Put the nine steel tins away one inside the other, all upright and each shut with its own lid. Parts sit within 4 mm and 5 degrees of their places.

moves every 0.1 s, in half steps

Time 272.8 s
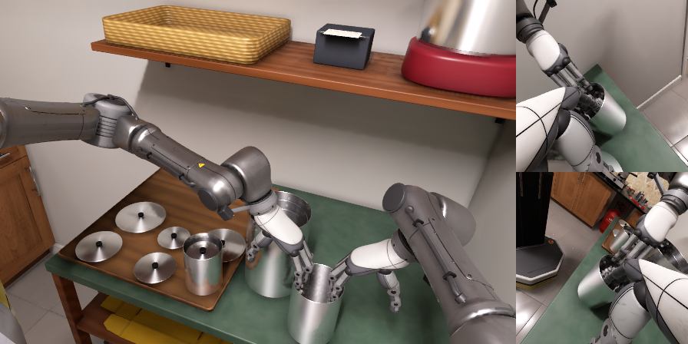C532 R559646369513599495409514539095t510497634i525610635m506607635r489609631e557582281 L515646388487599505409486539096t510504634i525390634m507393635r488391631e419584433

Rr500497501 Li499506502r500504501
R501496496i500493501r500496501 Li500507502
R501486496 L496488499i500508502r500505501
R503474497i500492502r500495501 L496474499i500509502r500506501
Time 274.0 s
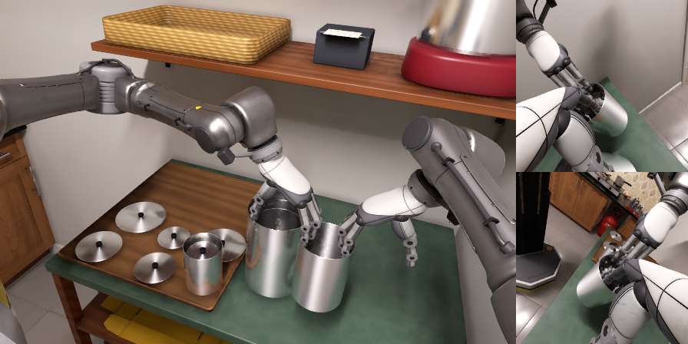C532 R559614369513599495409514539093t510497634i525607636m506605635r489606631e561566280 L515614388488599505409487539094t510504634i525393635m507395636r489393631e421566438

R503402497i500489502 L494404500i500511502e513432504
R501404496i500489502m500501500r500495501 L493406501r499506501
R496414504 L489414508i500512502
R491428517 L483430523
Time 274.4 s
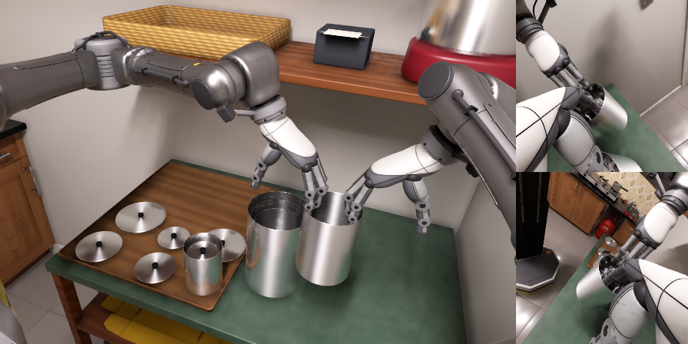C532 R558595370513599495409514539093t510497634i525607636m506605635r489606631e562556281 L515595388488599505409487539094t510504634i525393635m507395636r489394632e422553439

R477456542i500488501 L470456546500498503500
R467480566 L457480568m500499500
R460494579500500500500r499495501e471490582 L449494582
R457494582e467484583 L447498586i500512502
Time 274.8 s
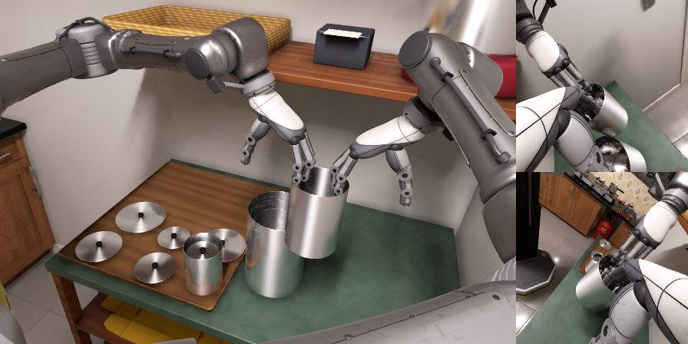C532 R552590382512599494409513539093t510497634i525606635m506606635r489606631e558553294 L509590400487599505409486539094t510504634i525393635m507394636r489394632e412549442

R457496579 L447498583501498501500r499506500
R458496575500498497500 L449498579
R463496568i500488502 L453496572i500513502
R468498559 L459498563501498501500i500513501
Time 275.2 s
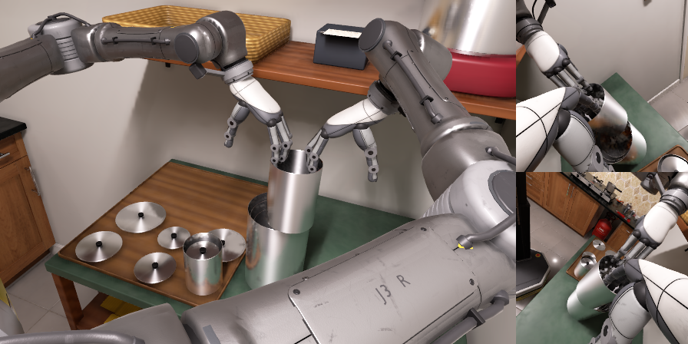C532 R543590399513599494408514537093t510497634i525606635m506606635r489606631e550550311 L500590417487599505409486538094t510504634i525394635m507394636r489394631e399548444

R480498542 L469498548
R489496525 L479498530r500505501
R499498507 L487496513r500504501
R504498496i500487502
